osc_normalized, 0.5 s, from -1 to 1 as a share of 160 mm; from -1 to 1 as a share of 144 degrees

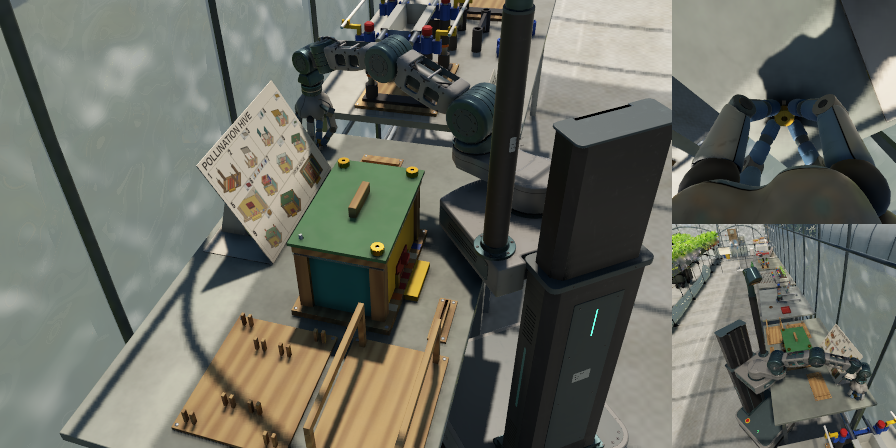R 675 336 3, 0 0 -100, 52 85 0, 23, tips 0 -20 159, 21 0 159, 0 22 159, -21 0 159. Base. Camera -1004 783 1061, 75 -22 -62, -33 -94 -7

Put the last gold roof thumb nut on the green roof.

[-0.033, -0.006, 0.139, 0.000, 0.000, 0.014, 0.92, 0.000, 0.038, -0.016, -0.059, 0.000, -0.031, 0.000, -0.057, -0.030, 0.058, 0.000, -0.031, 0.000, 0.000, 0.000]
